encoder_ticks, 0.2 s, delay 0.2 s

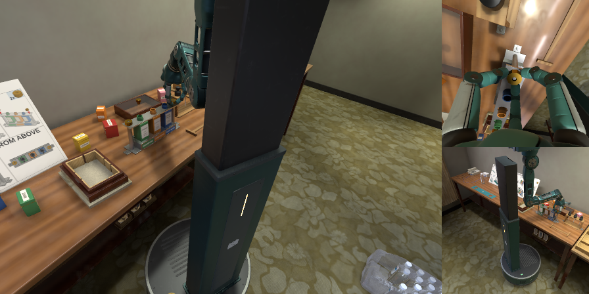R joints 14 -6 111 16 -68 156, 408 -52 137, 2 -1 -100, -99 -16 -1, 25, tips 0 -23 152, 17 10 152, -17 10 152. Torso joints 838. Base. Camera -463 367 634, 61 -51 -61, -57 -82 12
2205,1984,3315,2225,1276,3823,25,0,-23,152,17,10,152,-17,10,152,838,0,0,2048

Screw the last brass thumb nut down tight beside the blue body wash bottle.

2289,2063,3231,2491,1000,3296,28,0,-23,152,19,11,152,-18,10,152,838,0,0,2048
